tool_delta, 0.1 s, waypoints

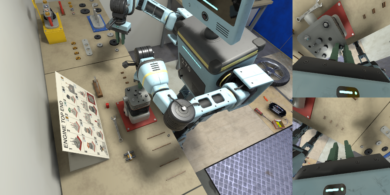R -97 638 863, 1 100 0, -93 1 37, 21. L 32 712 601, 0 100 1, 34 -1 94, 17. Base. Camera 920, 7 81 59, 100 -8 0

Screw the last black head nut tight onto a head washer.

R501500500500501500500 L499500481500500501500 B500500500
